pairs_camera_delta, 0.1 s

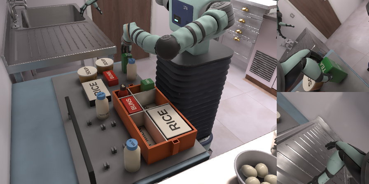R -297 -492 1358, 0 81 58, -94 19 -28, 81, tips 13 -22 96, 18 101 97, 3 101 98. L -66 -204 1203, -1 81 58, 43 53 -73, 39, tips 13 -14 104, 18 -65 106, 3 -65 105. Base. Camera 649, 0 -81 -59

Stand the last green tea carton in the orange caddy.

R: position x=+0 y=+0 z=+0 thumb thumb_x=+0 thumb_y=+1 thumb_z=+1 index index_x=+0 index_y=+0 index_z=-1 middle middle_x=+0 middle_y=+0 middle_z=+0 | L: position x=+1 y=-6 z=-5 grip=-16 thumb thumb_x=+2 thumb_y=-25 thumb_z=-7 index index_x=+0 index_y=+17 index_z=-4 middle middle_x=+0 middle_y=+11 middle_z=-3 | base forward=+0 left=+0 turn_left=+0.0
